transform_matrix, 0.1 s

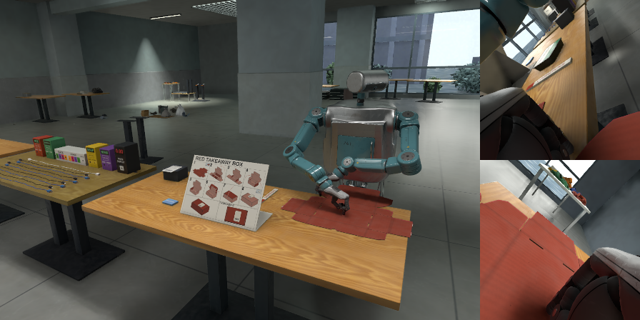R 540 34 765, 5 21 -98, 25 94 21, 0, tips 21 45 80, 17 48 124, 6 44 75. L 366 -122 763, 8 -16 -98, -46 87 -18, 0, tips 21 -44 80, 17 -48 124, 6 -43 74. Base. Camera 1945 303 1451, -82 -49 -29, -50 87 -3
right matrix: -0.966 0.252 0.053 0.540 0.257 0.944 0.206 0.034 0.002 0.213 -0.977 0.765; gripper: 0.000; thumb: 0.021 0.045 0.080; index: 0.017 0.048 0.124; middle: 0.006 0.044 0.075
left matrix: -0.885 -0.459 0.078 0.366 -0.465 0.871 -0.158 -0.122 0.004 -0.177 -0.984 0.763; gripper: 0.000; thumb: 0.021 -0.044 0.080; index: 0.017 -0.048 0.124; middle: 0.006 -0.043 0.074
base: 0.000 0.000 0.000

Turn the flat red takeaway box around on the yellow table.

right matrix: -0.966 0.252 0.052 0.540 0.257 0.945 0.202 0.034 0.002 0.209 -0.978 0.762; thumb: 0.022 0.045 0.080; index: 0.017 0.047 0.125
left matrix: -0.884 -0.461 0.078 0.369 -0.467 0.871 -0.152 -0.113 0.003 -0.171 -0.985 0.761; index: 0.017 -0.048 0.125; middle: 0.006 -0.043 0.075
